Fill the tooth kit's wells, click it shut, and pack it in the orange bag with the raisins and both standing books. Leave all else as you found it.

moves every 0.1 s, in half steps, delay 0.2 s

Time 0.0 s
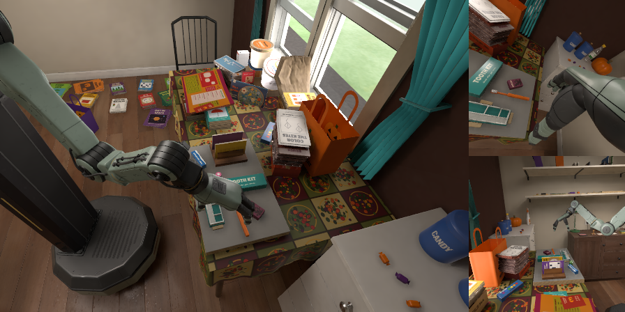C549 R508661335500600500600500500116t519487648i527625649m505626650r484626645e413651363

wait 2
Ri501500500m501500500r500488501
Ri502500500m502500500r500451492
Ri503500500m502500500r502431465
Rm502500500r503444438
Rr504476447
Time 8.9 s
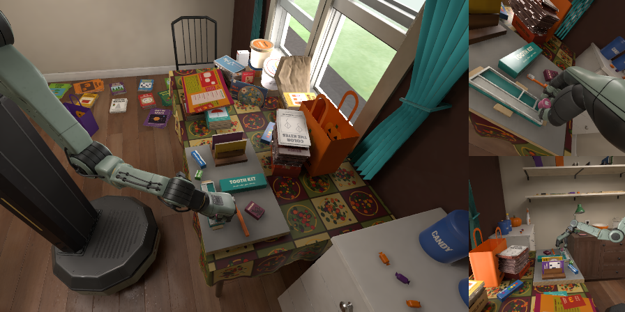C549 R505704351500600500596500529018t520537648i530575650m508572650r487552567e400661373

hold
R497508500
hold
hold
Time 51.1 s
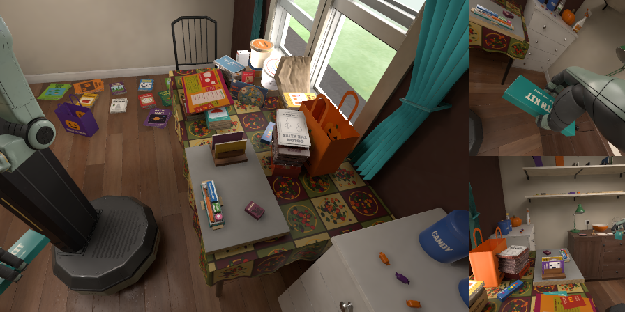C549 R371679296501600500595499467052t519520649i530591650m507591650r486552568e356643382

B507500533
B509500540
R501500501 B511500546
B512501551
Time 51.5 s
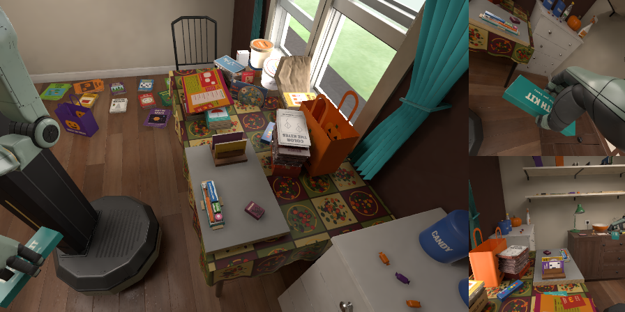C549 R383679299501600500597499477052t519520649i530591650m507591650r486552568e360643384

B513501557
B514501560
B514501563
B515501565
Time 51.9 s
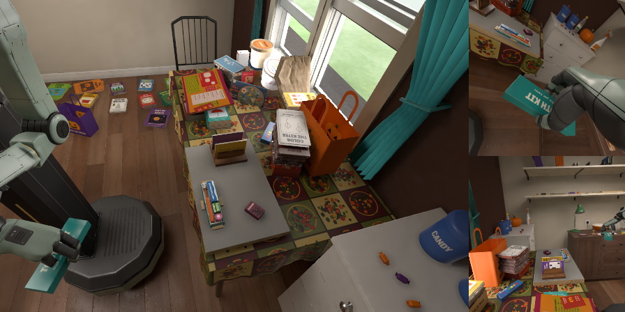C549 R401679307501600500600499491052t519520649i530591650m507591650r486552568e365643388

B515501566
B515501565
B515501564
B514501561
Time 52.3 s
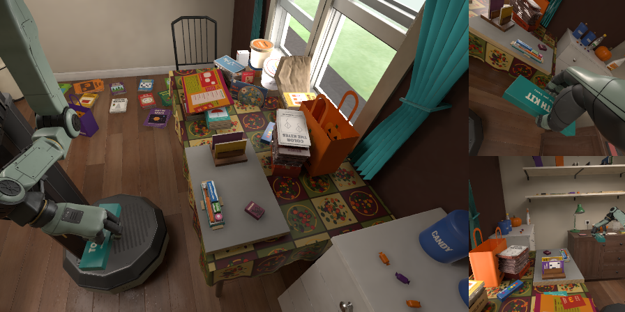C549 R426679324500600500599500514052t519520649i530591650m507591650r486552568e373643395

B513501558
B512501553
B511501547
B510501541
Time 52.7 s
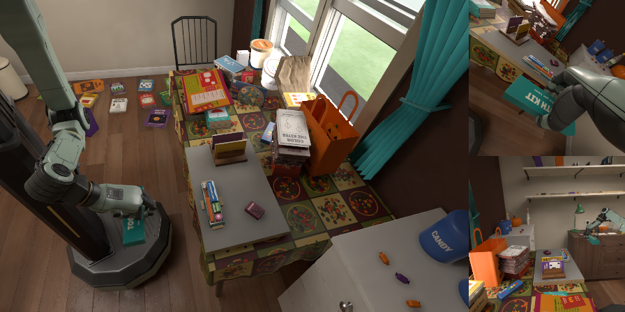C549 R441679340500600500596500529052t519520649i530591650m507591650r486552568e377643401

B508501534
B506500526
B504500518
B502500511
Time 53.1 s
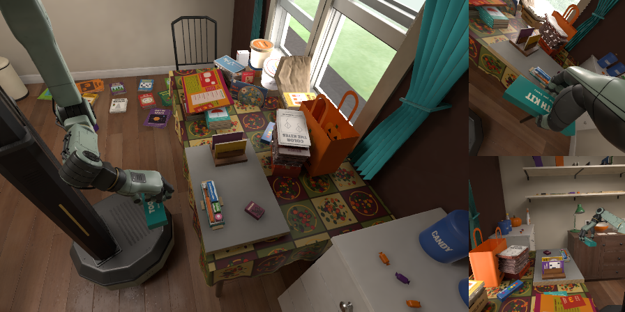C549 R451679353500600500591500541052t519520649i530591650m507591650r486552568e380643407

R499500499 B502500503
B507500497
B515500493
B523500489
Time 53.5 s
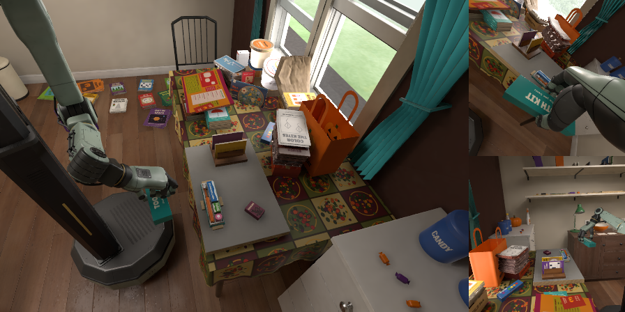C549 R452679356501600500591499543052t519520649i530591650m507591650r486552568e382643408

B530500485
B537500482
B544499479
B550499477
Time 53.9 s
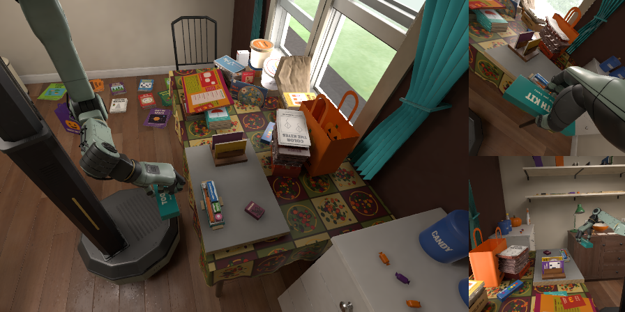C549 R458679361501600500592499540052t519520649i530591650m507591650r486552568e388643414

R501500499 B554499477
B557499476
B560499474
B562498473
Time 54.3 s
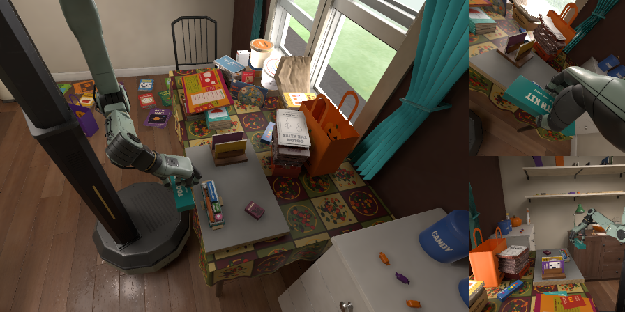C549 R472679369501600500594499533052t519520649i530591650m507591650r486552568e404643426

B562498472
B561499475
B559499476
B557499475
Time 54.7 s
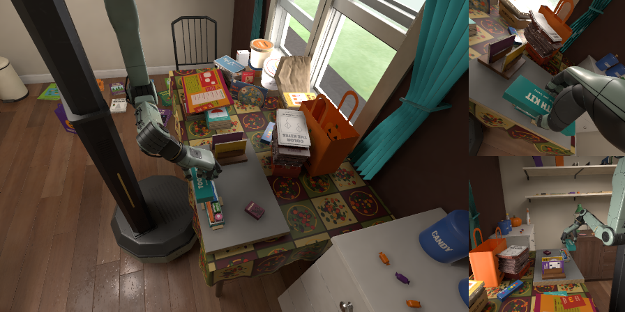C549 R491679380501600500597499525052t519520649i530591650m507591650r486552568e431643444

B552499477
B547499480
B541499482
R499498501 B535499485
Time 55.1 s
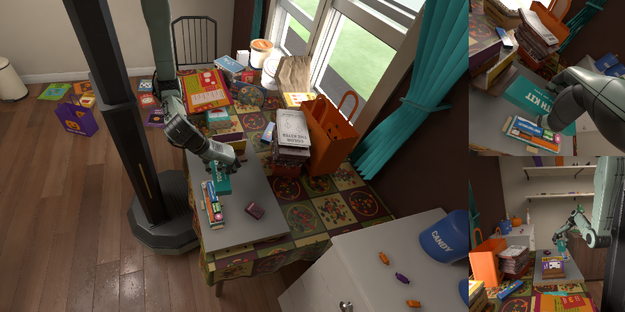C549 R505679386500600500598500519052t519520649i530591650m507591650r486552568e447643453

B528499489
B520500493
B511500497
hold
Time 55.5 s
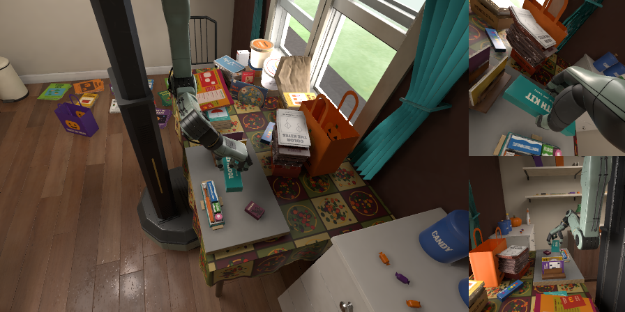C549 R514679390500600500599500514052t519520649i530591650m507591650r486552568e461643460

hold
hold
R500500500
hold
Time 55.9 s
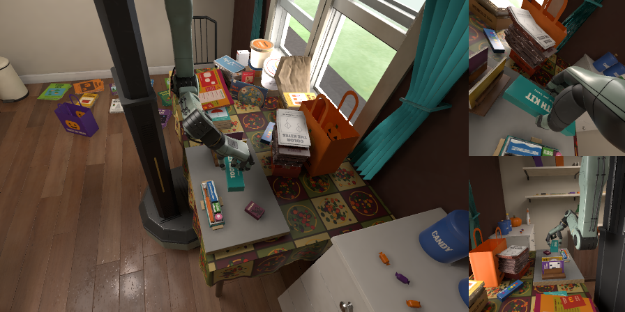C549 R515679390501600500599499514052t519520649i530591650m507591650r486552568e463643461

hold
hold
hold
R485510484500496500500
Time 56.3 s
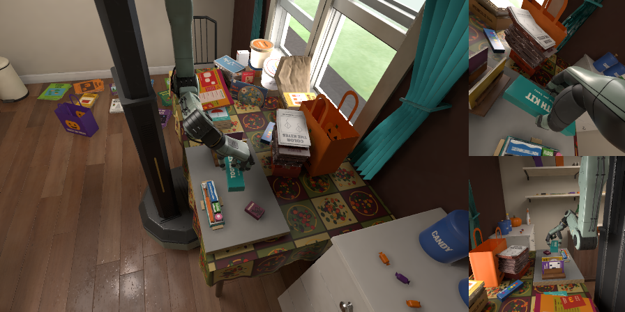C549 R515679390500600500599500514052t519520649i530591650m507591650r486552568e463643461

R470524463500492500500
R450540440500488500500
R435552424500486500500
R435552424500486503500
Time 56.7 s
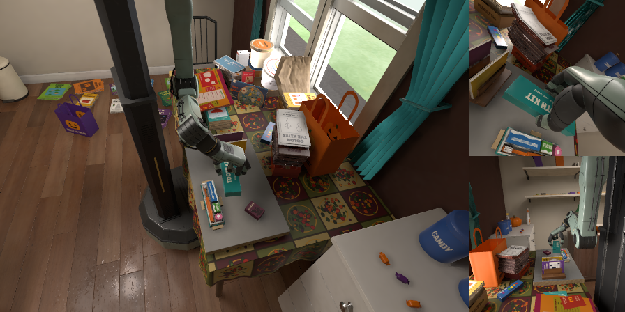C549 R509684383501600500598499520052t519520649i530591650m507591650r486552568e464643454

R446548436500488503500
R468542461499492501500
R487534485
R495520497
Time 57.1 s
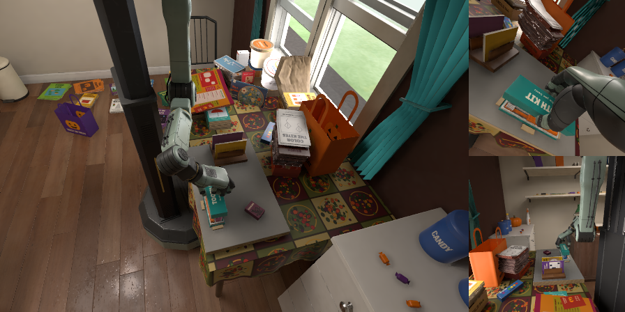C549 R498695369501600501596499528052t519520649i530591650m507591650r486552568e463639441

hold
hold
hold
hold
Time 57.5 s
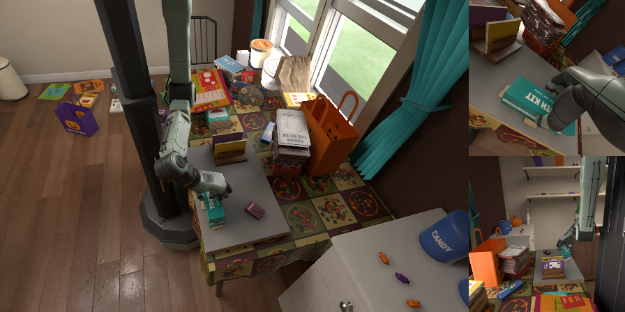C549 R497698368500600500596500528052t519520649i530591650m507591650r486552568e463639440

hold
hold
R503502503
R505508503
R504516502
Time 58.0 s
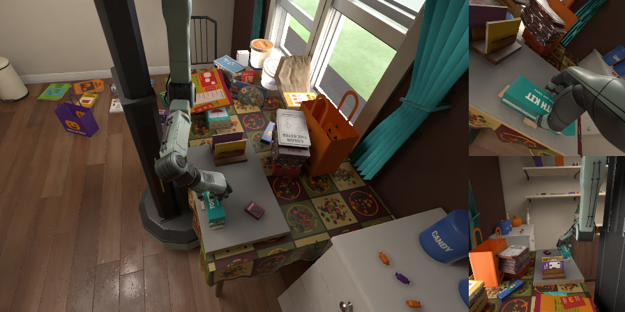C549 R497698369500600500596500528052t519520649i530591650m507591650r486552568e463639441

R501520501
R500522500
R499522501
R500518500
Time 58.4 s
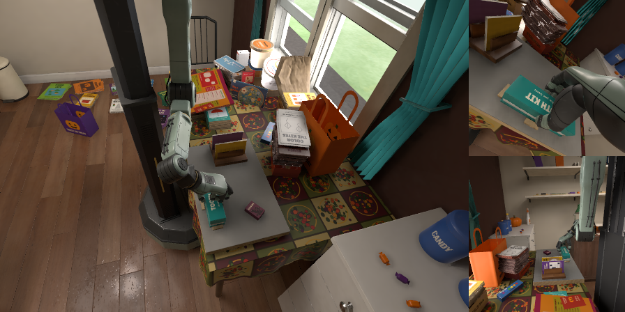C549 R498702369500600500596500528052t519520649i530591650m507591650r486552568e463640441

R499520501
R499526501
R500532500
R500536500
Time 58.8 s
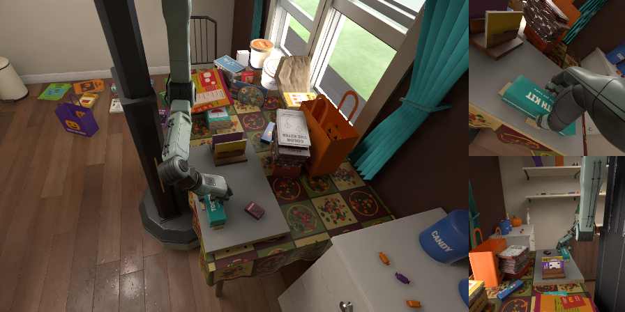C549 R498704369499600499596501528052t519522648i530592650m508592650r486552568e463639441

R500526500
hold
hold
R500526500
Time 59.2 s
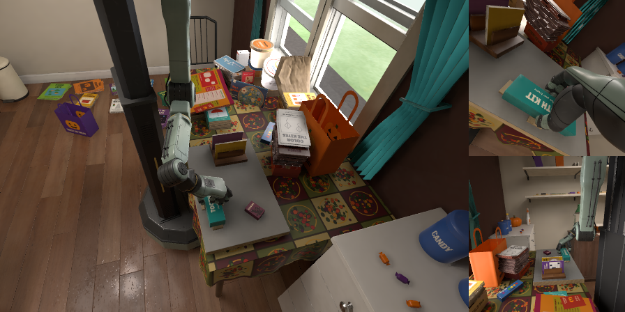C549 R498706369501600500596499528052t519520648i531590650m508591649r486552568e463639440

hold
hold
R501510501
R501496501
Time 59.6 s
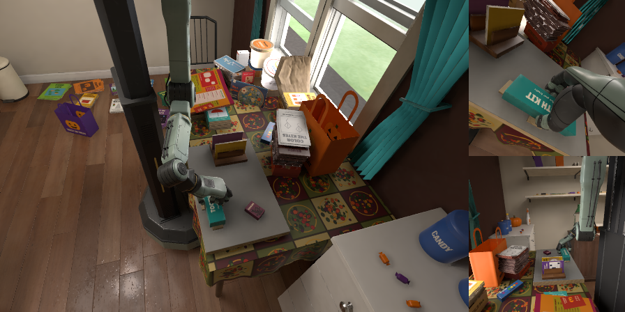C549 R498706369501600500596499528052t519520648i530590650m508591649r486552568e463639440

R500482500
R500468500
R500462503
R500468503
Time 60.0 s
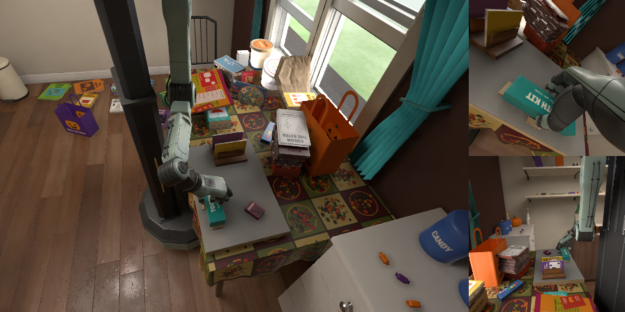C549 R498704369500600500596500528052t519520649i530591650m507591650r486552568e463640441

R500480500
hold
hold
hold
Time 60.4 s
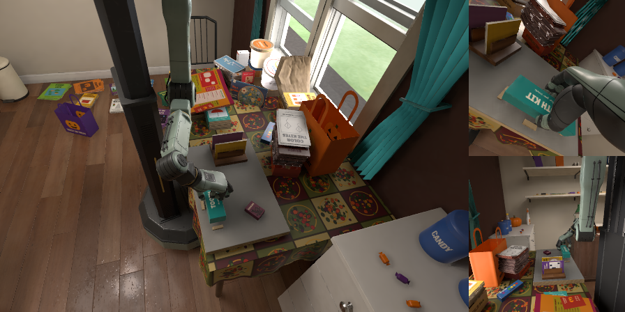C549 R498698369500600500596500528052t519520649i530591650m507591650r486552568e463640441

hold
R499478501
R503458503
R519448512500498500500
